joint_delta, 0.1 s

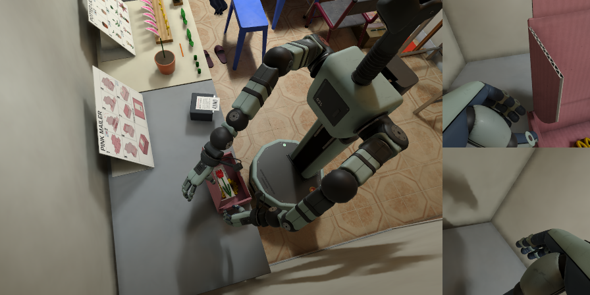R joints 124 -14 26 55 9 -21 7, 683 82 314, 8 29 -96, 98 17 13, 81, tips 12 -10 103, 18 89 104, 3 90 105, -10 90 102. L joints 112 11 -5 91 -37 19 9, 594 153 108, 9 -64 -77, -99 -13 -1, 24, tips 13 -21 105, 17 -57 106, 3 -58 105, -11 -58 102. Torso joints 778. Base. Camera 752 297 1161, -21 -35 -91, -90 43 4

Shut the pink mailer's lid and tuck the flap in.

R506504501512499505500500t500500500i500500500m500500500r500500500 Lt500501500i500500500m500499500r501500500 B500500500
